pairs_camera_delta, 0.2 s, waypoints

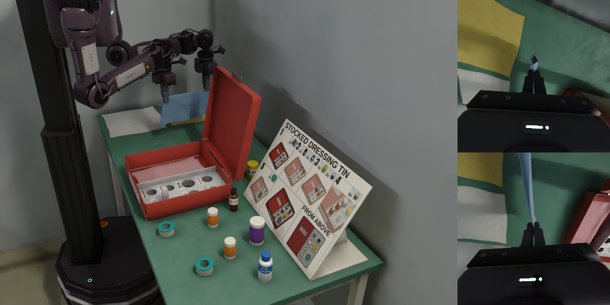R -256 -215 1705, -1 87 50, 60 40 -69, 3. L -96 -278 1808, 0 87 50, 59 40 -70, 2. Base. Camera 868, 0 -86 -51

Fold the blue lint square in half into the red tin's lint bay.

R: position x=-4 y=+1 z=-5 rotation rx=+0.3 ry=+0.1 rz=-0.2 grip=+3 | L: position x=-4 y=+0 z=-6 rotation rx=+0.4 ry=+0.1 rz=-0.2 grip=-2 | base forward=-31 left=-27 turn_left=-3.0
